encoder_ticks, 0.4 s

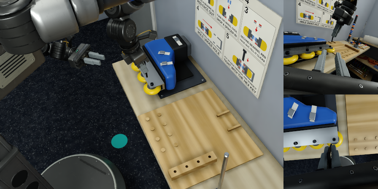R joints 89 33 -127 125 -67 -33 31, 417 -286 902, 21 -14 -97, -52 -85 1, 5. L joints 35 24 -92 84 9 25 39, 407 -74 883, 13 -99 0, -99 -13 0, 24. Torso joints 839. Camera -185 -747 1605, 52 43 -74, 51 -85 -13
3063,2423,604,3465,1290,1668,2399,5,2449,2320,998,3009,2151,2329,2488,24,839

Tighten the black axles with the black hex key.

3016,2475,618,3444,1357,1615,2150,0,2448,2368,1001,3021,2150,2368,2490,24,840
